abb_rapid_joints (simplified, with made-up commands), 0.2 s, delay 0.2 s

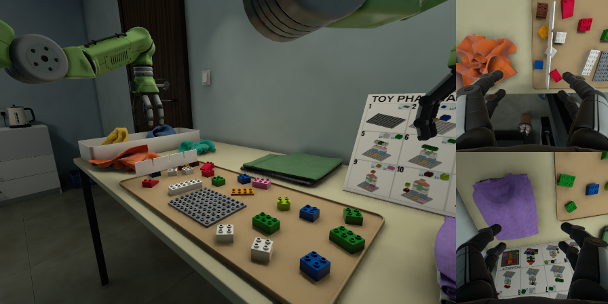R joints 26 50 -1 63 122 145 11, 600 -453 966, 0 0 -100, 9 100 0, 98, tips 18 -58 147, 18 56 147, -18 56 147, -18 -56 147. L joints 19 -33 88 58 61 -149 132, 423 317 956, 0 0 -100, 0 -100 0, 98, tips 18 58 147, 18 -56 147, -18 -56 147, -18 56 147. Torso joints 744. Base. Camera 118 -455 1031, 63 74 -24, 75 -66 -3
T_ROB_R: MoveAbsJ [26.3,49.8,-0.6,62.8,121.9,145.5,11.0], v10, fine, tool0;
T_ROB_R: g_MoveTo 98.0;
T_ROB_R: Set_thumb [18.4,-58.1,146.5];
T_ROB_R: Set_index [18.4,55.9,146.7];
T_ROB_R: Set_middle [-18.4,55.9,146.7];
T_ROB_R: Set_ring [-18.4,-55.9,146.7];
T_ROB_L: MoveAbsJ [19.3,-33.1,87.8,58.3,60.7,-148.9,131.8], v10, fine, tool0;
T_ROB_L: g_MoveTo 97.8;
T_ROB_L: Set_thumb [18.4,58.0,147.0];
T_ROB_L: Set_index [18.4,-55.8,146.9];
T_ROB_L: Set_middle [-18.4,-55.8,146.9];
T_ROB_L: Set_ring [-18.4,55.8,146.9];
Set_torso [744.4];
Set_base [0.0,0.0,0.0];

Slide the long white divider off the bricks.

T_ROB_R: MoveAbsJ [18.7,37.2,3.4,74.5,114.5,154.4,19.0], v300, fine, tool0;
T_ROB_R: g_MoveTo 70.3;
T_ROB_R: Set_thumb [18.4,-46.6,146.7];
T_ROB_R: Set_index [18.4,37.8,137.9];
T_ROB_R: Set_middle [-18.4,37.8,137.9];
T_ROB_R: Set_ring [-18.4,-36.8,137.8];
T_ROB_L: MoveAbsJ [16.6,-31.6,83.0,59.7,56.7,-143.9,131.3], v100, fine, tool0;
T_ROB_L: g_MoveTo 70.5;
T_ROB_L: Set_thumb [18.4,46.7,147.0];
T_ROB_L: Set_index [18.4,-38.0,146.9];
T_ROB_L: Set_middle [-18.4,-38.0,146.9];
T_ROB_L: Set_ring [-18.4,38.0,146.9];
